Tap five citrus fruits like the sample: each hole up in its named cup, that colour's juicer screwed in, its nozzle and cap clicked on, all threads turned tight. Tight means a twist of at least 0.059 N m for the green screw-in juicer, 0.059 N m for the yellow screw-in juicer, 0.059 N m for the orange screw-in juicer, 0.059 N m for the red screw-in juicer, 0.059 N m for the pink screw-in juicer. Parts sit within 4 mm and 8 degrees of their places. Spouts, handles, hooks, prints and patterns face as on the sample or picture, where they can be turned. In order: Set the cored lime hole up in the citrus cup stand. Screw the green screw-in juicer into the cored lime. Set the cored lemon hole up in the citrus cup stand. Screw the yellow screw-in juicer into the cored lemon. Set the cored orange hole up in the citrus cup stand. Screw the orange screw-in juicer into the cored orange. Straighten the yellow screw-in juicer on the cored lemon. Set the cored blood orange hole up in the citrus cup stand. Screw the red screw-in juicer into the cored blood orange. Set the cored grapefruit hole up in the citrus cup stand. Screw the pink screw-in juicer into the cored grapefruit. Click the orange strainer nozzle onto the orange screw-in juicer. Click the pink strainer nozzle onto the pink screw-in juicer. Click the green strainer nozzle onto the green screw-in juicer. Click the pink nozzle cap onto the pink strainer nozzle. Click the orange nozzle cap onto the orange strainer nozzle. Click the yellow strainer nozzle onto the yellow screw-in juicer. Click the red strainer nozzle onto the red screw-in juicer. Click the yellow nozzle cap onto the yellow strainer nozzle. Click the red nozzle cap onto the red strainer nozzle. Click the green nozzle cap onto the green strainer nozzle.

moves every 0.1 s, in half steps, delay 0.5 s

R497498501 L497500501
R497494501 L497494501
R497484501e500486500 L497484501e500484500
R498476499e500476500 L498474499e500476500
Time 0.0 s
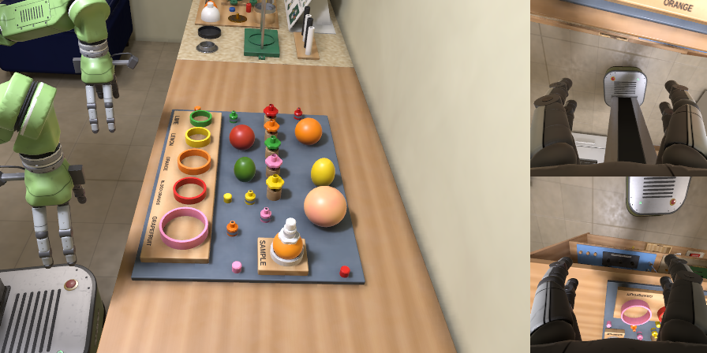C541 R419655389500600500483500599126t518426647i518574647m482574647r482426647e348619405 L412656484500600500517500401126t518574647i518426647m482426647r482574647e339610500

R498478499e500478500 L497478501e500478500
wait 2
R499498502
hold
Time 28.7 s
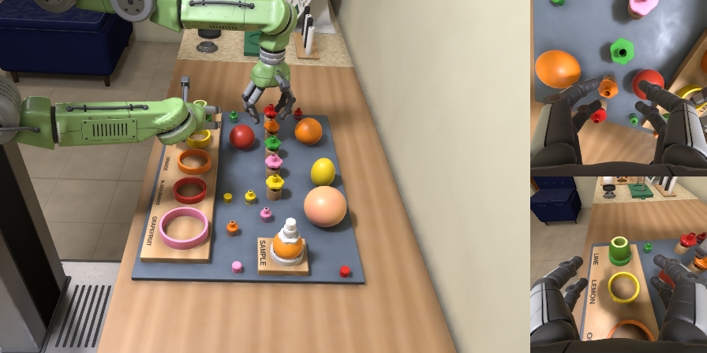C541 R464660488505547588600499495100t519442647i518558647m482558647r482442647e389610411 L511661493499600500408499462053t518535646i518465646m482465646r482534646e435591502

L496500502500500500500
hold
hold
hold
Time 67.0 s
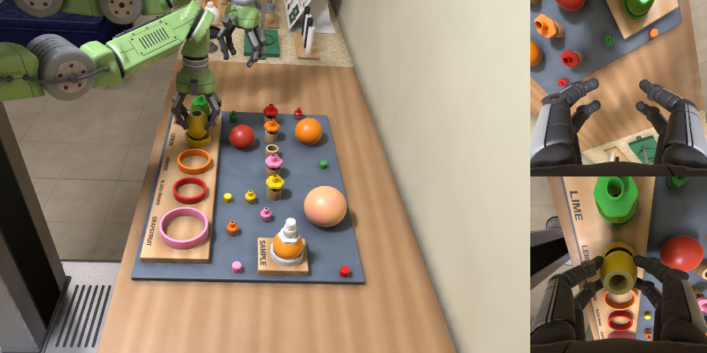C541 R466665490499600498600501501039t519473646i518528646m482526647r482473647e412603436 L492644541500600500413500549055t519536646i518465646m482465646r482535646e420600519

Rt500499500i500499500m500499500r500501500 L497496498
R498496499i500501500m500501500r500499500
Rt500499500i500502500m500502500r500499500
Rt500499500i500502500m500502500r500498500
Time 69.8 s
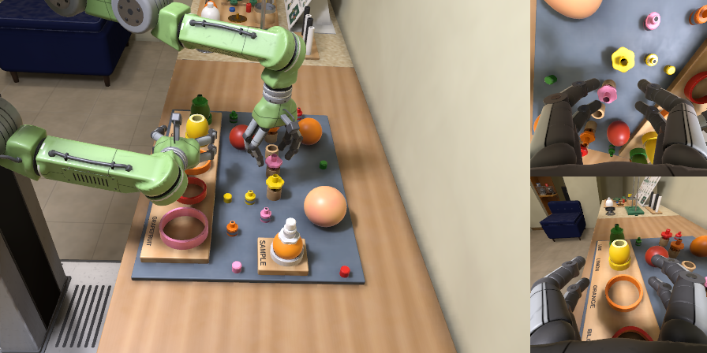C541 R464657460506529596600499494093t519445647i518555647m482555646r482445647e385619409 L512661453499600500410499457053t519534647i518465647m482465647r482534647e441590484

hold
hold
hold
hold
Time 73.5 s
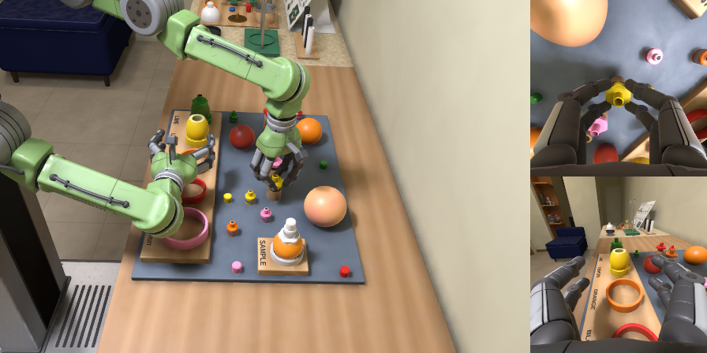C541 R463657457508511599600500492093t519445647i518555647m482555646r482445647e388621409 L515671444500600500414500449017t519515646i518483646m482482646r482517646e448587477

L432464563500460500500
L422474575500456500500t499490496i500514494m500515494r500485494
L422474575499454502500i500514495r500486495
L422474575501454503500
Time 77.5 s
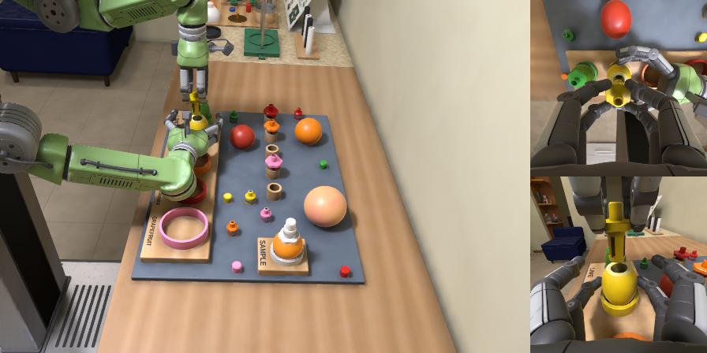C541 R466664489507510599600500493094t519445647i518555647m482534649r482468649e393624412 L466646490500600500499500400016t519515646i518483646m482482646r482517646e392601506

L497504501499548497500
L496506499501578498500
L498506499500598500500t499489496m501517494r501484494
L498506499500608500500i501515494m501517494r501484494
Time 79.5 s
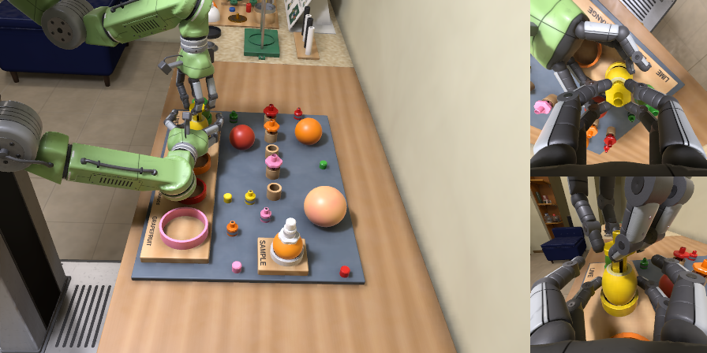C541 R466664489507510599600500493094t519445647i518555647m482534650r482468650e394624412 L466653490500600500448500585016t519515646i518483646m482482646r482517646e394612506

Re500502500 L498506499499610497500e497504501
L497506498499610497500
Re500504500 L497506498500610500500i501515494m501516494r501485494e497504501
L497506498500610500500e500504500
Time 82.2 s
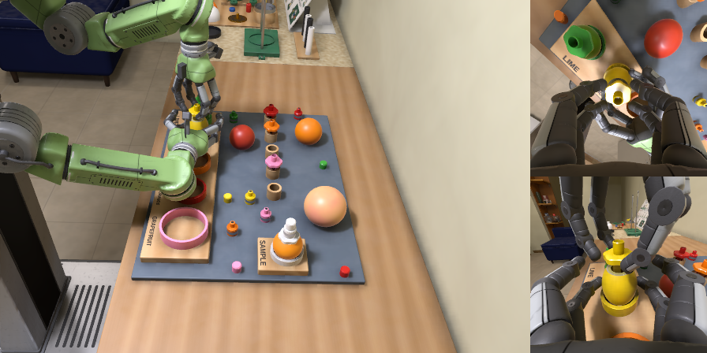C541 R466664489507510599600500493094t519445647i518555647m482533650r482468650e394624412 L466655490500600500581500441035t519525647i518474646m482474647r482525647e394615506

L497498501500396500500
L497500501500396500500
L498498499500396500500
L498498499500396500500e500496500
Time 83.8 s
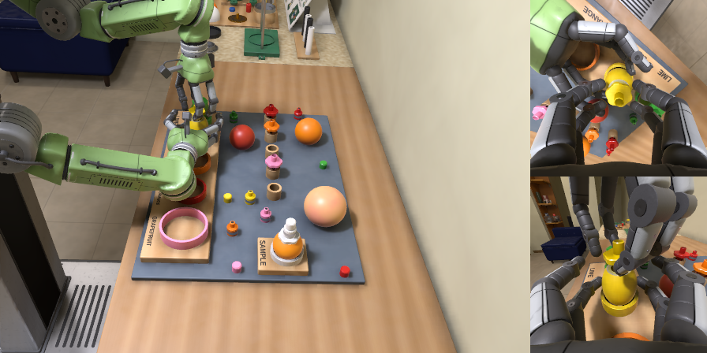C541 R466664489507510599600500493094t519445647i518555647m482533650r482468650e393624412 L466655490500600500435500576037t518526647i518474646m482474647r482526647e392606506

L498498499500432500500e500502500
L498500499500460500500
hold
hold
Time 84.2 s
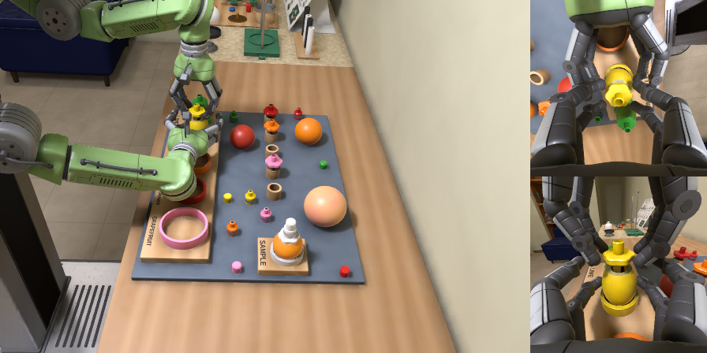C541 R466664489507510599600500493094t519445647i518555647m482533650r482468650e393624412 L466655490500600500401500511037t518526647i518474646m482474647r482526647e392606506

hold
L497498501t500494500i500505500m500506500r500494500
L497496501t500489500i500511500m500512500r500489500
Lt500488500i500512500m500513500r500488500
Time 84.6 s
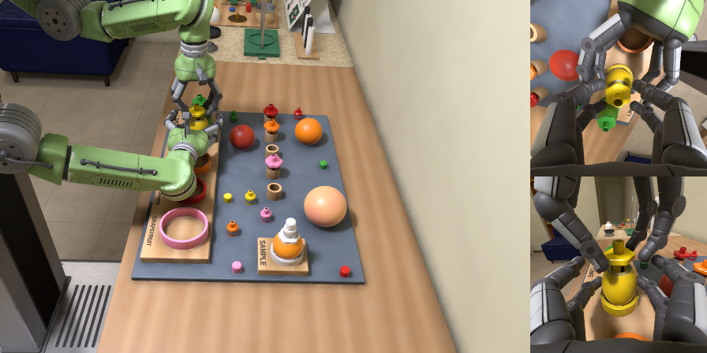C541 R466664489507510599600500493094t519445647i518555647m482533650r482468650e393625412 L466655490500600500405500470037t518526647i518474646m482474647r482526647e392606506

Lt500498500i500502500m500502499r500498499
Lt500499498i500503498m500506497r500495497
L498500499500504500500t500496496i500508495m500511494r500490495
L500502500500524500500t500494497i500510496m500512495r500489496
L498502499498548499500i500508497
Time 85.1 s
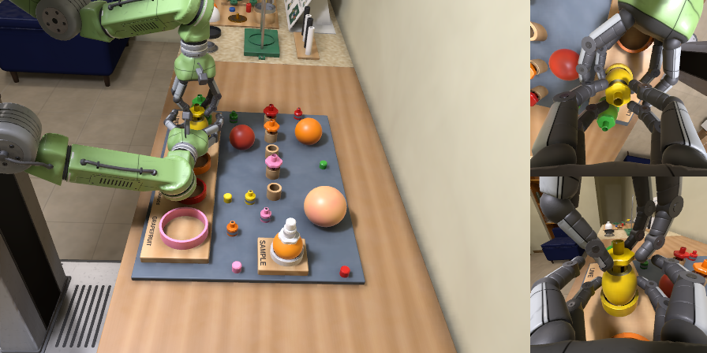C541 R466664489507510599600500493094t519445647i518555647m482533650r482468650e393625412 L466655490500600500405500470023t518519647i518480647m482479647r482520647e392606506

L497502501498576499500
Re500498500 L497502501501598498500t500494498i500508497m500511496r500489496e503524499
L497502501501608498500t500493497i500510496m500513495r500487495
L498502499500610500500t500492497i500512495m500514494r500485494
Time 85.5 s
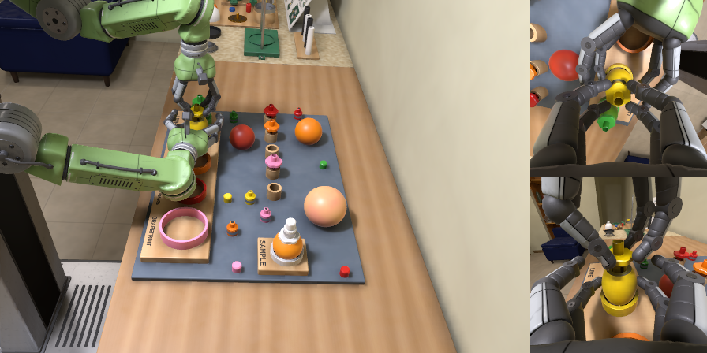C541 R466664489507510599600500493094t519445647i518555647m482533650r482468650e393625411 L466655490500600500404500473019t518518645i518482645m482481646r482518646e392606506

L500502500500608500500i500513495m500515494
L498502499500608500500
L498502499501610498500
L498502499499610497500i500512496
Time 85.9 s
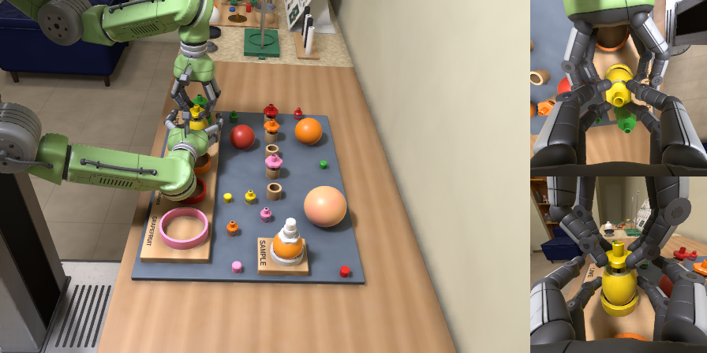C541 R466664489507510599600500493094t519445647i518555647m482533650r482468650e393624412 L466656490500600500405500530018t519517645i518483645m482482646r482518646e392609506

L498502499498610499500
L498504499500608500500e503506499
L498504499500608500500
L498504499501610498500e500502500
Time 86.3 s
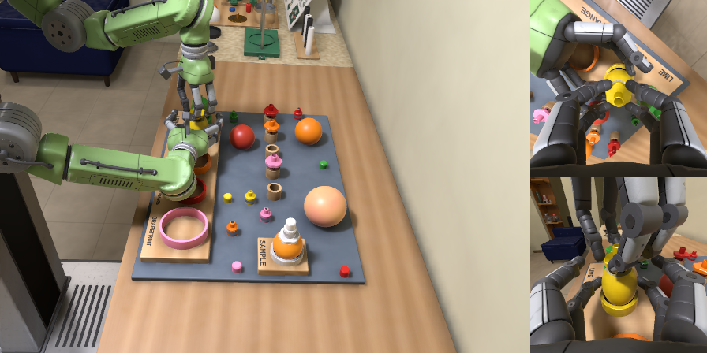C541 R466664489507510599600500493094t519445647i518555647m482533650r482468650e393624412 L466657490499600500453500588017t519516645i518483645m482482645r482518645e393613506

L497504501499610497500
L497504501500608500500e500504500
L498504499500610500500
L498504499500610500500e500502500
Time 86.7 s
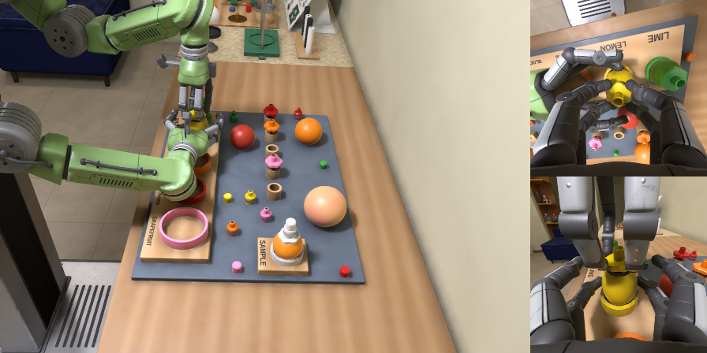C541 R466664489507511599600500493094t519445647i518555647m482534650r482468650e394624412 L466657490500600500529501596017t519516645i518483645m482483645r482518645e394616506

Re500502500 L498504499498608499500
L498502499498608499500e497504501
Re500504500 L498502499499610497500m501513495
L498502499499606497500
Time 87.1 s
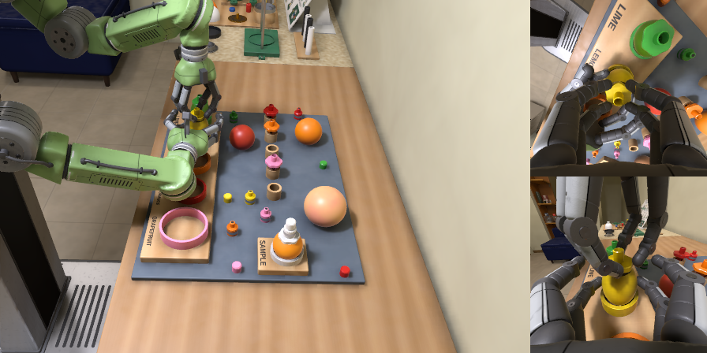C541 R466664489507511599600500493094t519445647i518555647m482534650r482468650e394624412 L466658490499600500588501547017t519516645i518483645m482483645r482518645e394617506

L497502501500592500500t499497499i501507498m501505499r501493498
L498502499500572500500i501507498m501505499r501493498
L498502499500542500500t499497499i500508497m500507498r500493498
L497504501500518500500t499497499i500511496m500507497r500492497
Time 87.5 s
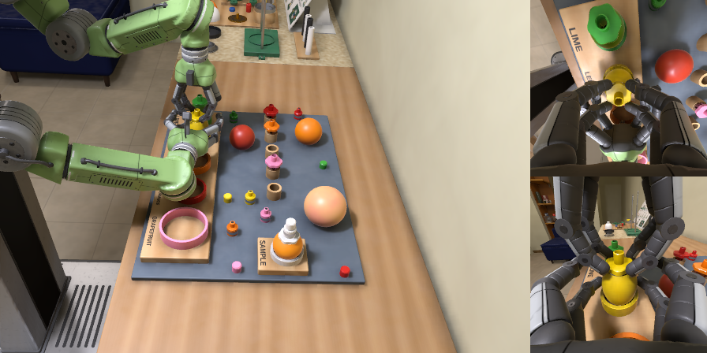C541 R466664489507511599600500493094t519445647i518555647m482534650r482468650e394623412 L466658490500600499596500472017t519516645i518483645m482484645r482517645e394618506

Lt499494499i500515495m500510496r500491497
Li500516495m500511496r500489497
Rm500510500r500490500 Lt499493498i500517494m500512495r500488496
Rm500517500r500483500
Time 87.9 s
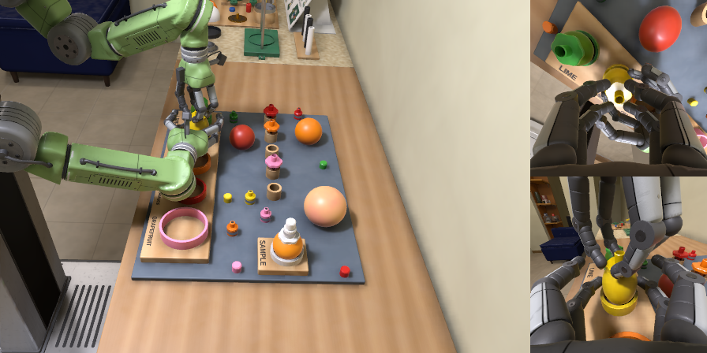C541 R466664489508510599600500492094t519445647i518555647m482534649r482468650e394624412 L466658490500600499564499423018t519514644i518480646m482486645r482514644e395621506

Rm500517500r500483500
Rm500517499r500483499
Rm500512498r500487498
Rm500506497r500491497
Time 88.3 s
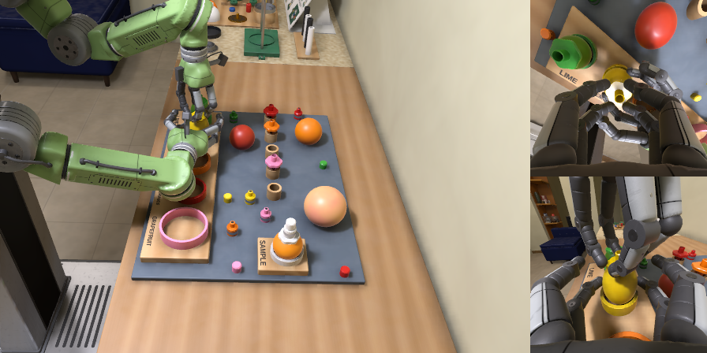C541 R466664489508510599600500492094t519445647i518555647m482534649r482469650e394624412 L466658490501600499561499421017t520514644i518481646m482487645r482513645e395621506

Rm500502498
hold
hold
hold
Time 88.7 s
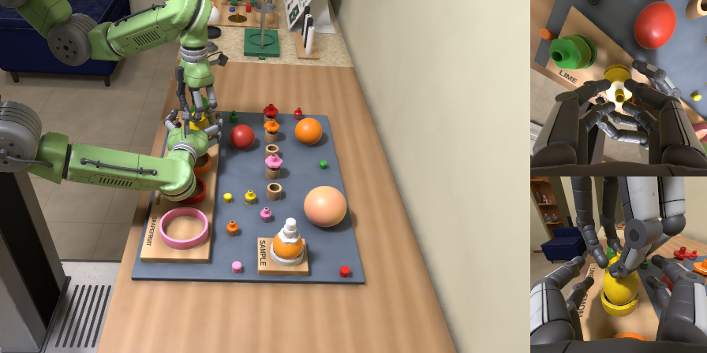C541 R466664489507510599600500493094t519445647i518555647m482554649r482449650e394624412 L466658489501600499560499420017t520515645i518481646m482488644r482513645e395621506

Rm500498500r500501500 L496504502
R498496496t500502500i500497500m500497500r500503500 Lt499503501i500505499m500499500r500500499
R495492478t500507501i500491501m500491501r500508501 Lt499523503i500482502m500476504r500523503
R496488455t499500500i500499500m500500499r500499500 Lt499537502i500466501m500460503r500538502
R503482430t500497500i500503500m500501500r500499500 L497502501t499538501i500465500m500461501r500540501
R511474414503498499500i500504499m500503499r500498499 L500496500t499529498i500478499r500530498
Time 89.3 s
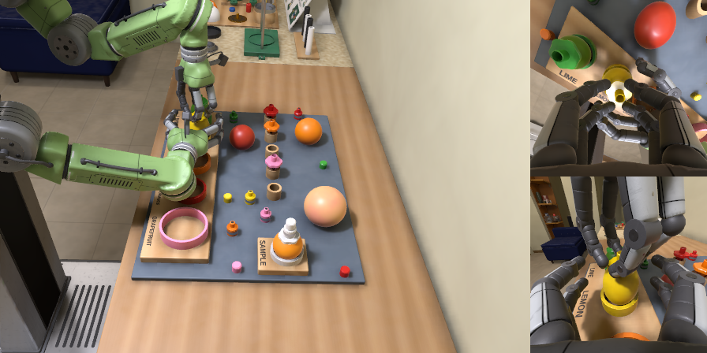C541 R466664489507510599600500493093t519445647i518555647m482558647r482443647e394624412 L466658489501600499560499420017t520515645i518481646m482488644r482513645e395621506

R531462413503496499500 L500476500t499518497r500511499
R552454421504494501500 L500452500500498500500t500502500r500501500
R564448427506494499500e543494492 L504432501500492500500t500494501m500499500e508440498
R566448428507494500500e534506491 L512430503499484502500e516426498
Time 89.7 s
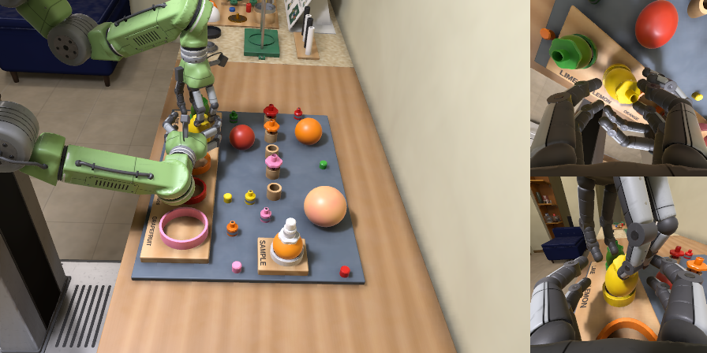C541 R466663482507511599600500493090t518448647i518555647m482553647r482446648e392623411 L466659490500600499560499420064t519541647i518461648m482462648r482538648e395621506

R564446427507494500500e537510488 L533458508495462504500e530438498
R565448426507492500500 L554498512492440504500e546464499
R565450430506492499500 L566518512492430504500t500499500
R561452437506494499500 L569520514492428504500
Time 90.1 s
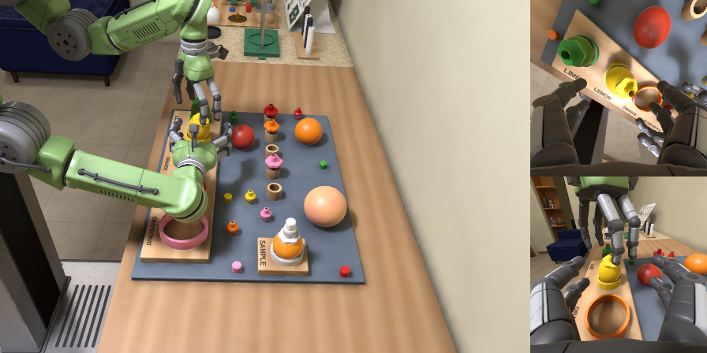C541 R474655465505508600600500495095t519445647i518555646m482555646r482445647e397622409 L466652490500600499561499421097t518560646i518447647m482446646r482556647e396618505

R543464452 L569520514492428502500
R526472467503498499500 L565518514493428500500
R508484484 L562518515491428499500
L562520515489428498500
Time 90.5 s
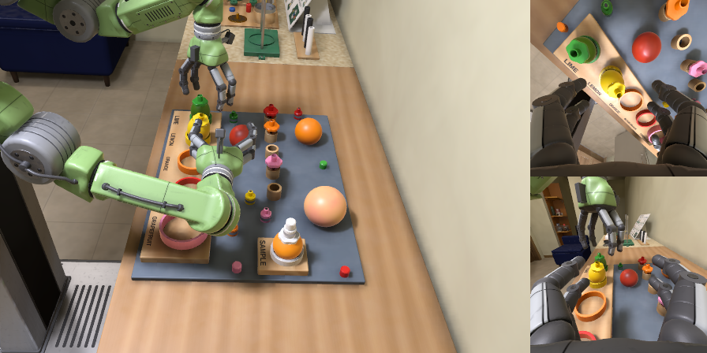C541 R487644450501503600600500499095t519445647i518555646m482555646r482445647e411623404 L475646491498600495583499444092t518555647i518446647m482446646r482554647e402606505

L563520513491428496500
L565520514492428495500
L566520512492428495500
L566520512493428493500
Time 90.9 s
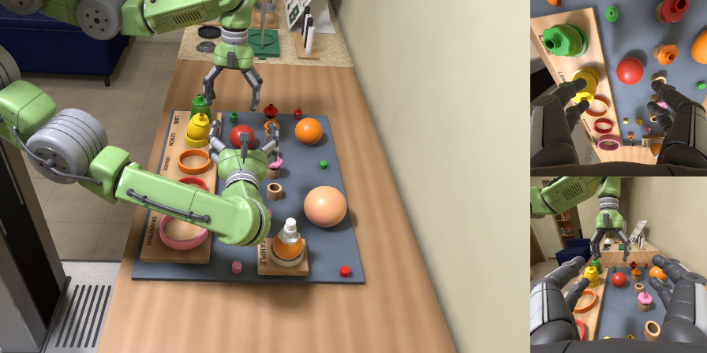C541 R496637441499500600600500501095t519445647i518555646m482555646r482445647e424617398 L489651494499599489600500492091t518554646i518446647m482446646r482554647e413604506

L564520511494428491500
L562520512494430491500
R497498501 L561518509495430489500
L563518510496430488500
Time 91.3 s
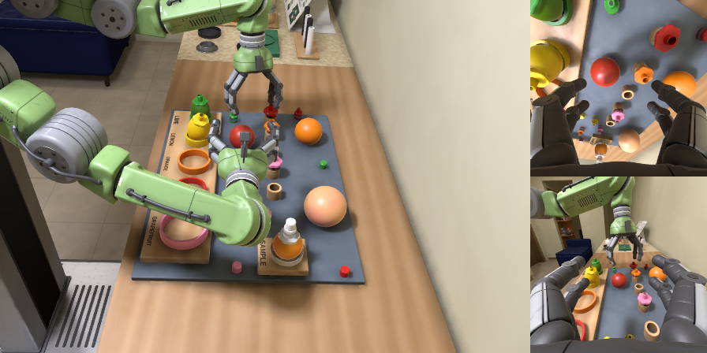C541 R496637441499500600600500501095t519445647i518555646m482555646r482445647e425617398 L503655496508598484591500542091t518554646i518446647m482446646r482554647e421604507

L563520510496430488500
L561520509496432488500
L551516507497442491500
L540510505498456492500
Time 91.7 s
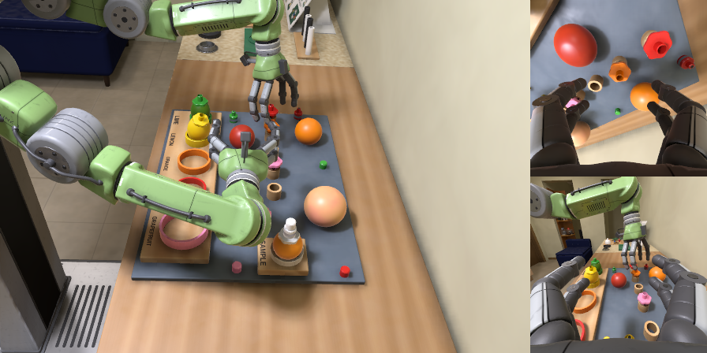C541 R496637441499500600600500501095t519445647i518555646m482555646r482445647e425617398 L517659499519597486559499581091t518554647i518446647m482446646r482554647e427604508

L521504502499474494500
L504500501
hold
hold
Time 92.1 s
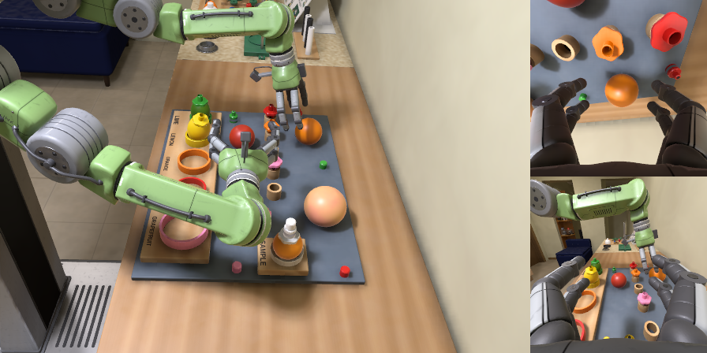C541 R496637441499500600600500501095t519445647i518555646m482555646r482445647e425617398 L531663501531595496514499599091t518554647i518446647m482446646r482554647e433603507

L497500501
hold
L500502500t500497500i500502500m500503500r500498500
L506512499t500495500i500504500m500506500r500496500
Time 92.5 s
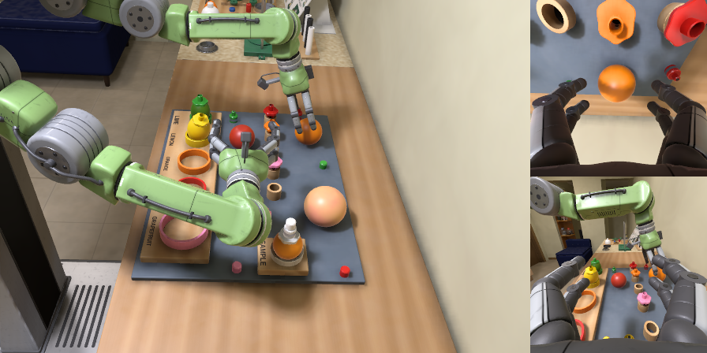C541 R496637440499500600600500501095t519445647i518555646m482555646r482445647e425617398 L535664502533594501498500600091t518554647i518446647m482446646r482554647e437602506

L509526497r500496500
L514534497501502498500t500497500i500504500m500506500r500495500
L513536499i500504500m500506500r500495500
L510532499t500498500i500504500m500506500r500495500
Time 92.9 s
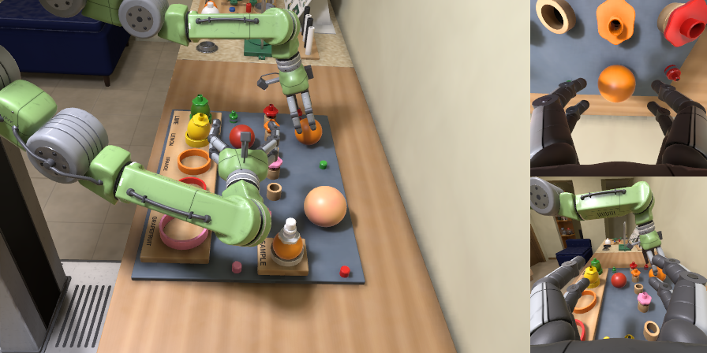C541 R496637441499500600600500501095t519445647i518555646m482555646r482445647e425617398 L535665502533594501498500600091t518554646i518446647m482446646r482554647e436602506

L507524500t500498500i500505500m500505500r500495500
L503514499t500497500i500505500m500505500r500495500
Lt500497500i500505500m500505500r500495500
Lt500497500i500505500m500505500r500495500
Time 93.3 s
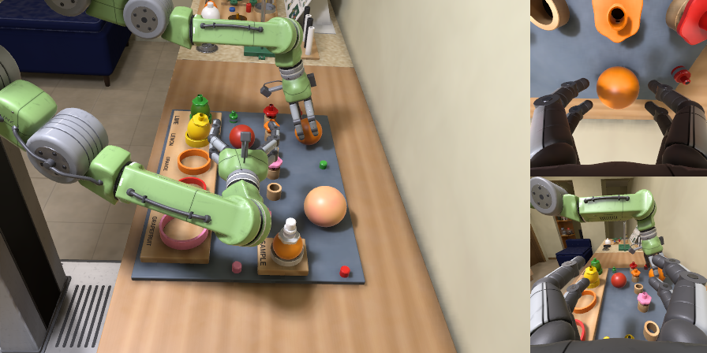C541 R496637441499500600600500501095t519445647i518555646m482555646r482445647e425617398 L537671501533594501499499600082t518549646i518451647m482453646r482550647e439602505

Lt500496500i500505500m500505500r500495500
Lt500495500i500505500m500505500r500495500
Lt500495500i500505500m500505500r500495500
Lt500495500i500500499m500500501r500499500
